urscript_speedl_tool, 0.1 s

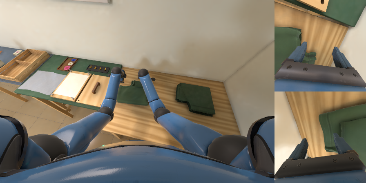R 57 709 591, 6 87 49, -11 50 -86, 80. L -135 709 611, 6 87 49, 11 -50 86, 80. Base. Head 0 57. Camera 1624, 0 84 54, 100 0 0

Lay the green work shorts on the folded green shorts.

speedl(in_tool([0.011, 0.080, -0.033, -0.26, 0.03, -0.02]), a=5) # right
rq_move(49) # right
speedl(in_tool([-0.011, -0.081, -0.033, 0.17, -0.02, -0.01]), a=5) # left
rq_move(49) # left
set_base([0.000, 0.000, 0.00])
set_head([0.00, 0.00])
